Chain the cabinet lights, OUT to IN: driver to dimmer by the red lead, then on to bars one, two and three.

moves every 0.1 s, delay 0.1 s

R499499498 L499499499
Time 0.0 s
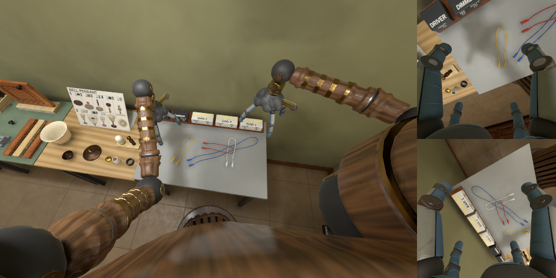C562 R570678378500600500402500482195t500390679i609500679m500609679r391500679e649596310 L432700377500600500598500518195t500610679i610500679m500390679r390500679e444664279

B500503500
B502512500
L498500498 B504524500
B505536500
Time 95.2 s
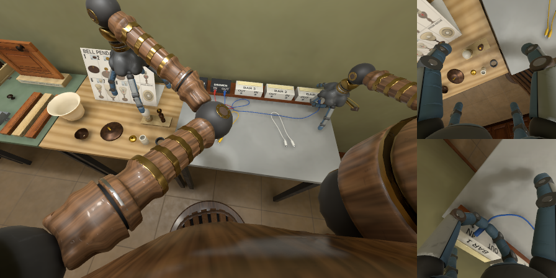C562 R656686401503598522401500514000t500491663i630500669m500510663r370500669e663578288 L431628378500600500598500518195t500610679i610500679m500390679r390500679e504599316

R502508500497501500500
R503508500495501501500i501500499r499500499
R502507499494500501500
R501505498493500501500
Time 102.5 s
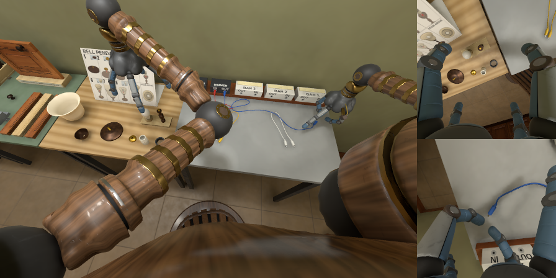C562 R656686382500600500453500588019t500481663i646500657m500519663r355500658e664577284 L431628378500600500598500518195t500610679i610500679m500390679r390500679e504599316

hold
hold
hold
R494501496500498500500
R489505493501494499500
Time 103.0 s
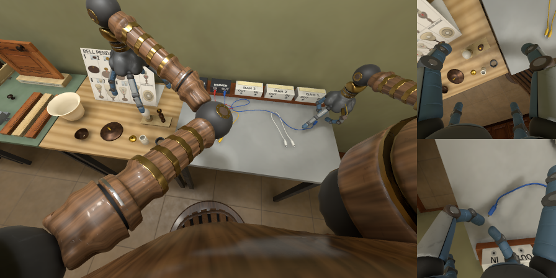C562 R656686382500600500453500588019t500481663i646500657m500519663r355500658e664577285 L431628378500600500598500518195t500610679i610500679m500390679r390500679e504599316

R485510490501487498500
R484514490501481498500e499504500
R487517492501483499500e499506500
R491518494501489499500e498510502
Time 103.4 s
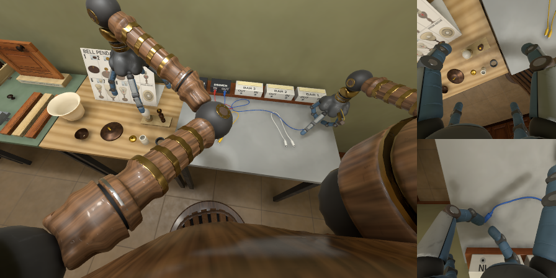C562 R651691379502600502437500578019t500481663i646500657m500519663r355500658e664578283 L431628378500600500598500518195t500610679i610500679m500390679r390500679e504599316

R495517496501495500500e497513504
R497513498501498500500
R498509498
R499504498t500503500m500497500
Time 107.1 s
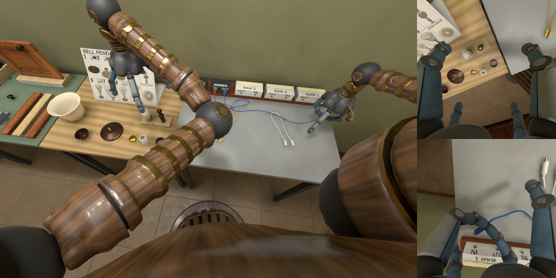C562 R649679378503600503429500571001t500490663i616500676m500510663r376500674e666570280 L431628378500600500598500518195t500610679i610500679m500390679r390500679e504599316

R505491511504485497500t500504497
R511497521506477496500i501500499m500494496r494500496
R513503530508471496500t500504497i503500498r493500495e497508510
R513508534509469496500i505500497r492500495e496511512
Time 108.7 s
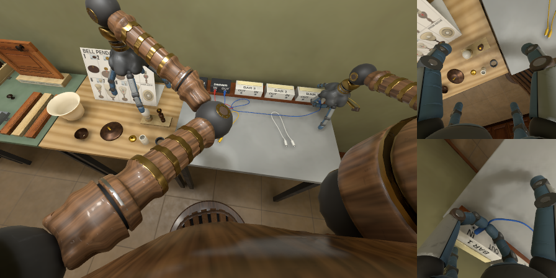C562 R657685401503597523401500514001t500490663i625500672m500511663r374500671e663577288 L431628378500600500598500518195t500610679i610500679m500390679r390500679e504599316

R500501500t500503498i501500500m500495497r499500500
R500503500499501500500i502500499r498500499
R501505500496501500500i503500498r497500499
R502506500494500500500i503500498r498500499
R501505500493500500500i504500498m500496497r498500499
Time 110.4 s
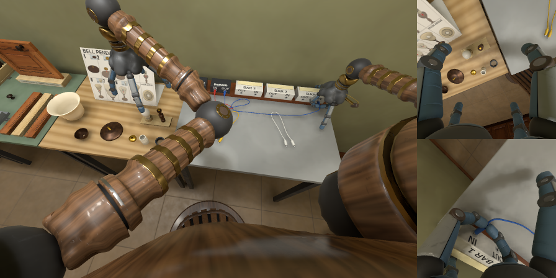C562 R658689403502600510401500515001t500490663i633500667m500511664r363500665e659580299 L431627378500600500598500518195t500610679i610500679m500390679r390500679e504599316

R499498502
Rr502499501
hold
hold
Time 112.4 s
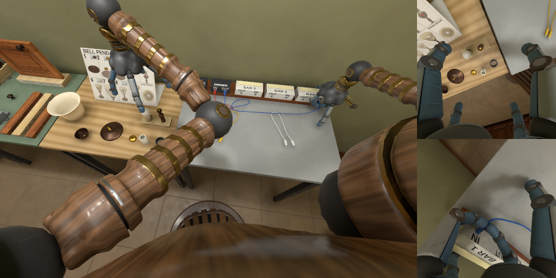C562 R659689405503599516401500515001t500490663i616500677m502510663r379499674e660580296 L431628378500600500598500518195t500610679i610500679m500390679r390500679e504599316

hold
R497498496
hold
hold
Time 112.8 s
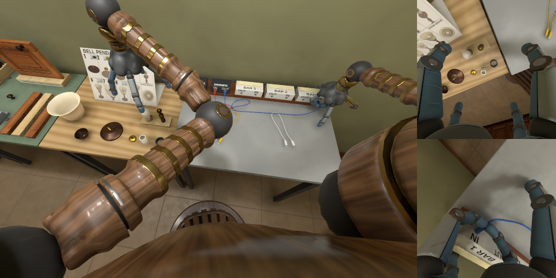C562 R658689404503599516401500515001t500490664i616500677m500510663r379499674e660580295 L431628377500600500598500518195t500610679i610500679m500390679r390500679e504599316

hold
Rt500504497i503500499m500494496r503501502
Rt500499498i514500492m500500497r494501497
Rt500493499i524500486m500507499r487501493
Rt500491500i522500486m500509500r479501486
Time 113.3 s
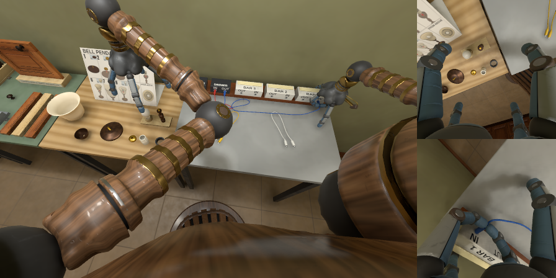C562 R658689404502599516401500515002t500489663i623500674m500511662r375499672e660580295 L431628377500600500598500518195t500610679i610500679m500390679r390500679e504599316

Ri516500489m500509501r482500486
Ri510500492m500505501r489500491
Rt500499500r495500496
Rr497500497
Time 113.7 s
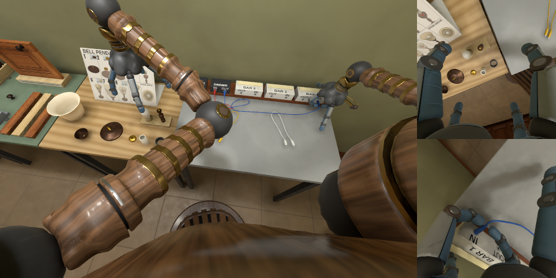C562 R658689404502599516401500515019t500481663i645500659m500519663r358500661e660580295 L431628378500600500598500518195t500610679i610500679m500390679r390500679e504599316

Rr496500496
R499498499r498500498
R499497499
R499495499
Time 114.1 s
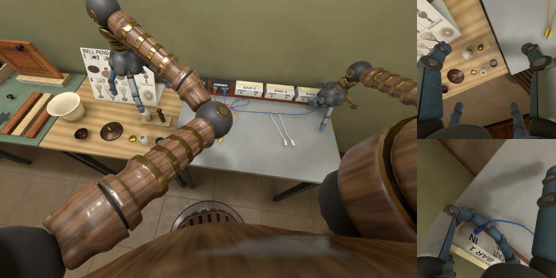C562 R658689404502599516401500514019t500481663i645500658m500520663r355500658e660580295 L431628377500600500598500518195t500610679i610500679m500390679r390500679e504599316

R499490498
R499485496
R499479494e502488499
R498473492e504483495
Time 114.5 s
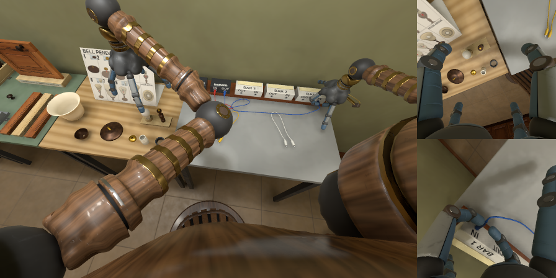C562 R658686403503599516401500515019t500481663i645500658m500520663r354500657e661578294 L431628377500600500598500518195t500610679i610500679m500390679r390500679e504599316

R497474490500503500500e504485494
R494481486499509500500
R488485481499517500500e504496489
R480489475499526501500
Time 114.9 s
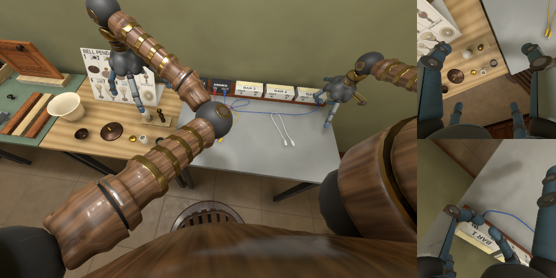C562 R657676399504599516402500521019t500481663i645500658m500520663r354500657e663570290 L431628378500600500598500518195t500610679i610500679m500390679r390500679e504599316

R475490471498532501500
R474491472498534501500
R474495473498535502500
R474497474498537502500e500502499
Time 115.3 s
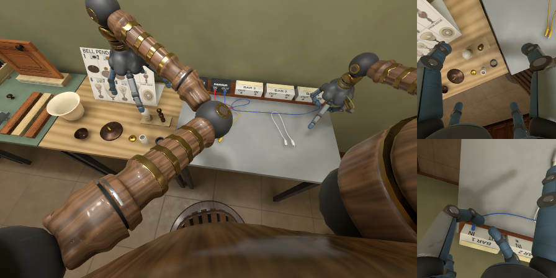C562 R646671387510599511425500567019t500481663i645500658m500520663r354500657e665568284 L431627378500600500598500518195t500610679i610500679m500390679r390500679e504599316

R474499475498538502500e499503502
R474501475498539503500e499508501
R473502475499540503500e500512497
R474502475499540503500e500515495
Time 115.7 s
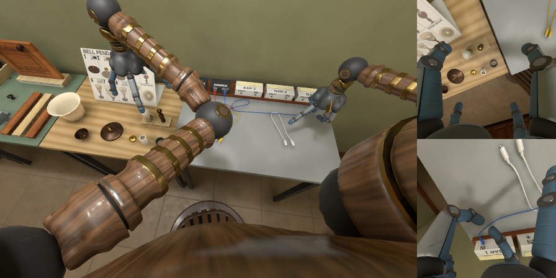C562 R635672376510599503475500597019t500481663i645500658m500520663r354500657e666570281 L431628378500600500598500518195t500610679i610500679m500390679r390500679e504599316

R474502475499541503500e500517493
R473503475500542503500e499521492
R472504475500542502500e499523490
R472506474501542503500e498524488
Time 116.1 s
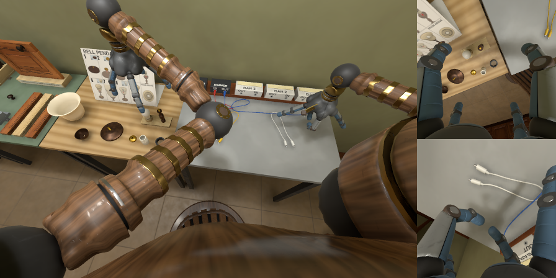C562 R624674365506600498537500593019t500481663i645500658m500520663r354500657e666577277 L431628378500600500598500518195t500610679i610500679m500390679r390500679e504599316

R471507474501543503500e498525485
R471509473501543502500
R469511472502541501500
R470512472502538501500
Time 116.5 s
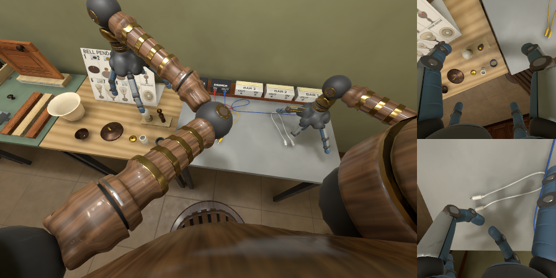C562 R611678354502600498586500552019t500481663i645500658m500520663r354500657e665588270 L431628378500600500598500518195t500610679i610500679m500390679r390500679e504599316

R472514474502534501500e491532483
R477515479501527501500e492525488
R485512487501517500500e496512495
R492509493500509500500e499503501
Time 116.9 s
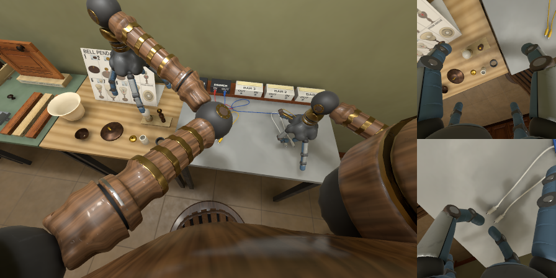C562 R601684345500600500600500508019t500481663i645500658m500520663r354500657e662602261 L431628378500600500598500518195t500610679i610500679m500390679r390500679e504599316

Re501499502
R499500498
hold
hold
hold
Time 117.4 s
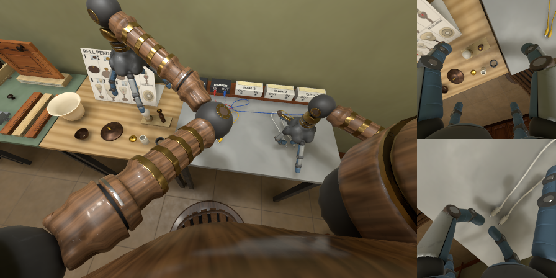C562 R599686343500600500600500503019t500481663i645500658m500520663r354500657e662602261 L431628378500600500598500518195t500610679i610500679m500390679r390500679e504599316

R506501504500499500500t500501499m500499499
R512504510499497500500t500503498i499500501m500496497r503500503
R519509515498493500500t500501499i501500499m500499499r501500500
R522513519498490500500t500502499i499500501m500497498r503500503
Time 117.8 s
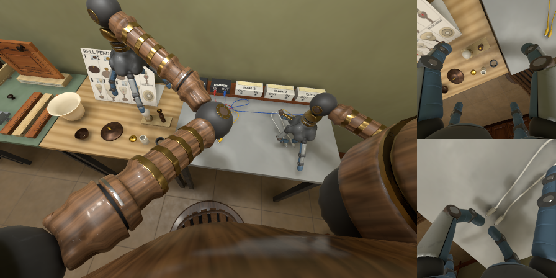C562 R603687347500600499600500506016t500482662i645500659m500518661r354500658e662602262 L431628378500600500598500518195t500610679i610500679m500390679r390500679e504599316

R519517516499491500500t500499501i501500499m500501502r499500499e499497515
R514519511500495499500r496500496e498501511
R508518506500498499500r496500497
R504515502i502500498r497500497
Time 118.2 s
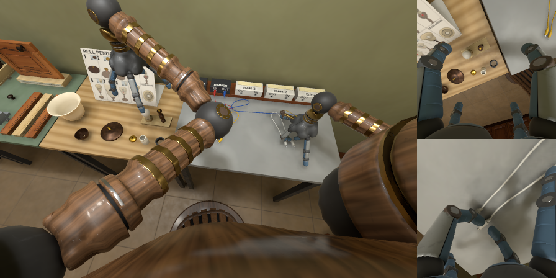C562 R611696353500600496599500517016t500482662i644500659m500518662r356500660e662601267 L431628378500600500598500518195t500610679i610500679m500390679r390500679e504599316

R501510500
R500506499r499500499
Rt500502502i502500498m500495500
hold
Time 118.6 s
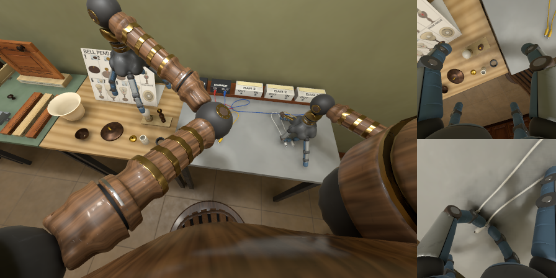C562 R612699354500600497598501518014t500485660i644500659m500518663r354500657e661603268 L432628378500600500598500518195t500610679i610500679m500390679r390500679e504599317

R499504499500500499500t500501503m500495500
R499504499t500501504m500495500
Rt500496503m500499499
Rt500499501i501500499m500495496r502500502
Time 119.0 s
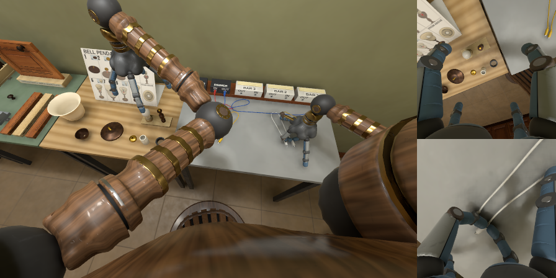C562 R612699354499600497598501518005t500489660i644500660m500514664r354500657e661603268 L432628378500600500598500518195t500610679i610500679m500390679r390500679e504599317

Rt500501500i497500502m500491494r507500506
Rt500503500i493500506m500490494
Ri490500508m500490493r508500506
Ri489500508r508500506
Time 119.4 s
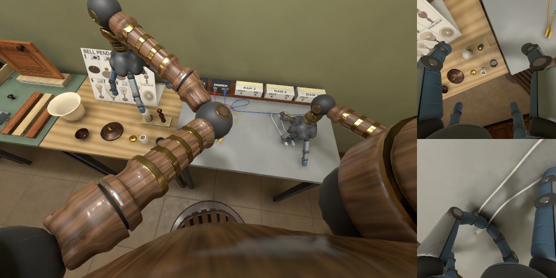C562 R612699354499600498598501518005t500489660i642500661m500514664r360500663e661603267 L432628378500600500598500518195t500610679i610500679m500390679r390500679e504599317

Ri489500508r508500506
Ri491500507r508500505
Ri492500506r508500505
Rr508500505
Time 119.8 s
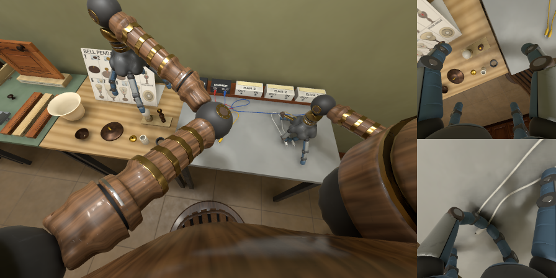C562 R612699354499600498598501518005t500489660i640500663m500514664r368500668e661603267 L432628378500600500598500518195t500610679i610500679m500390679r390500679e504599316

R499504497i491500507r508500505
R499501497i492500506r508500505
R499497498
R499493498t500503498i489500508r506500503
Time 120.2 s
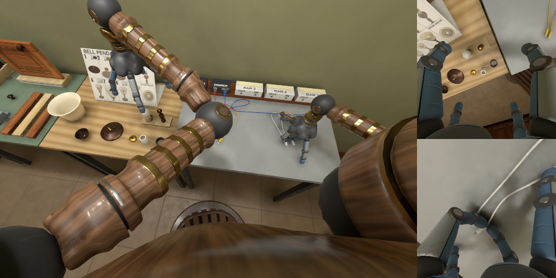C562 R612698354500600498598501518005t500488662i639500663m500514664r375500673e661603267 L432628378500600500598500518195t500610679i610500679m500390679r390500679e504599316

R499489497
R500485497
R499484498m500490494r503500501e503490506
R499486499
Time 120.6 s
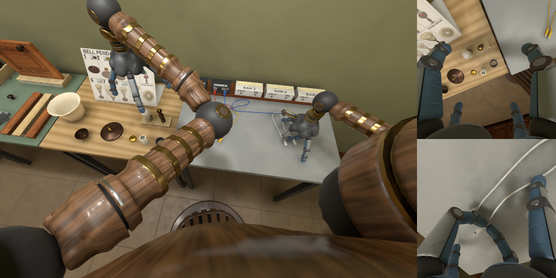C562 R612693354500600497598500518006t500488663i626500673m500513663r380500675e662601267 L431628378500600500598500518195t500610679i610500679m500390679r390500679e504599316

R499489499r504500501
hold
hold
R499499499
